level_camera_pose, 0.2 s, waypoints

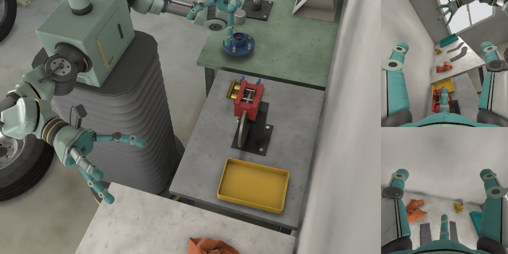R -207 693 382, 82 15 -54, -55 3 -83, 142, tips 0 -82 147, 71 41 147, -71 41 147. L 21 758 909, -37 8 -93, -93 -9 36, 142, tips 0 82 147, 71 -41 147, -71 -41 147. Base. Camera 1217, -6 82 57, 100 7 0
R448673345582515446445503417142t500500500i500500500m500500500 L505689477463508407407491536142t500500500i500500500m500500500 B500500500

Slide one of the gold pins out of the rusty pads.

R448677346 L505693477463508407407491536142
